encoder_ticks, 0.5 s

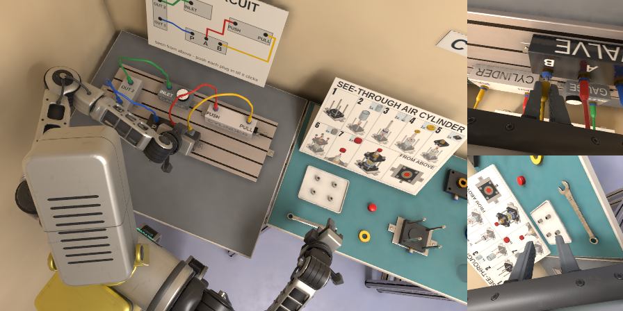R joints -4 29 28 133 -140 90 -78, 410 -380 148, 71 0 -70, -69 18 -70, 33. L joints 82 40 -106 127 -148 82 -78, 441 126 87, 64 4 -76, -7 100 -1, 12. Torso joints 461. Base. Camera 128 -172 1182, 28 12 -95, 55 -83 6
2000,2382,2370,3560,454,3074,1159,33,2986,2500,842,3491,364,2986,1158,12,461,0,0,2048

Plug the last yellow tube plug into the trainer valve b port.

2002,2383,2368,3558,453,3074,1160,33,2956,2492,822,3471,324,2971,1173,0,460,0,0,2048
